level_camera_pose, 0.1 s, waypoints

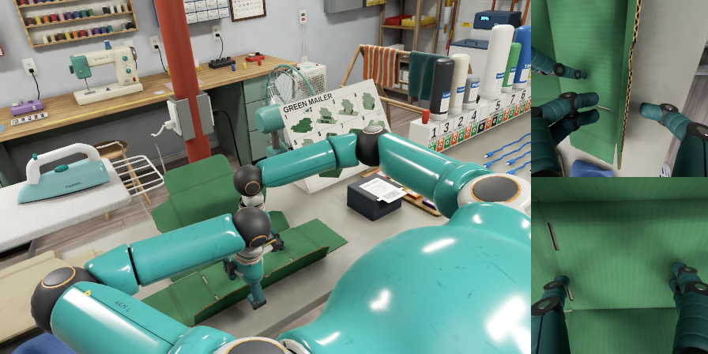R -83 658 740, -2 100 3, -84 -1 -54, 126, tips 0 -76 145, 12 75 147, -12 74 146. L -106 622 604, -18 94 30, 50 35 -79, 46, tips 0 32 130, 12 -31 130, -12 -31 130. Base. Camera 674, -5 49 87, 100 9 0
R479665435498600503416499446126t500500500i500500500m500500500 L473656401482594530550535421046t500500500i500500500m500500500 B500500500

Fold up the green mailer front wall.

R480667435497600503417499445119t500508503i500494502m500498502 L474655401482594530549535420055t500504506i500491512m500491512
